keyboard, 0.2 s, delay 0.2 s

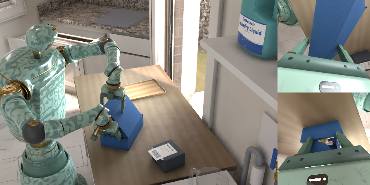R -170 978 1300, 14 90 41, -95 0 32, 80. L -160 879 1399, -10 99 3, 96 11 -27, 94. Base. Camera 1057, -2 49 87, 100 3 0

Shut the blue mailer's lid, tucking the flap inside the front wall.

L> a14 w5 z4
